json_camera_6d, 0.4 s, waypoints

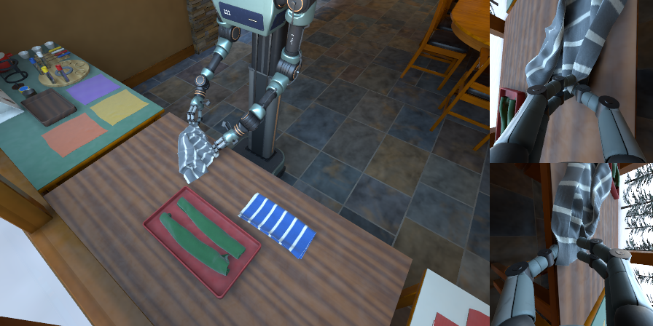R -281 -219 1337, -18 98 -8, -36 -14 -92, 24, tips 0 -25 145, 12 16 145, -12 16 145. L -144 -66 1207, -72 54 43, 47 -8 88, 0, tips 0 4 145, 12 -1 146, -12 -1 146. Base. Camera 1724, 0 -62 -78
{"right": {"position": [-0.281, -0.219, 1.337], "rotation": [0.914, 0.142, -0.380, -0.361, -0.141, -0.922], "gripper": 0.024, "thumb": [0.000, -0.025, 0.145], "index": [0.012, 0.016, 0.145], "middle": [-0.012, 0.016, 0.145]}, "left": {"position": [-0.144, -0.066, 1.207], "rotation": [-0.508, -0.838, 0.199, 0.471, -0.077, 0.879], "gripper": 0.000, "thumb": [0.000, 0.004, 0.145], "index": [0.012, -0.001, 0.146], "middle": [-0.012, -0.001, 0.146]}, "base": [0.000, 0.000, 0.000]}

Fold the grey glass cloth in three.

{"right": {"position": [-0.285, -0.219, 1.331], "rotation": [0.919, 0.150, -0.365, -0.339, -0.173, -0.925], "gripper": 0.009, "thumb": [0.000, -0.018, 0.144], "index": [0.012, 0.017, 0.146], "middle": [-0.012, 0.018, 0.146]}, "left": {"position": [-0.145, -0.065, 1.208], "rotation": [-0.508, -0.838, 0.198, 0.472, -0.079, 0.878], "gripper": 0.000, "thumb": [0.000, -0.017, 0.133], "index": [0.012, 0.015, 0.138], "middle": [-0.012, 0.014, 0.138]}, "base": [0.000, 0.000, 0.000]}
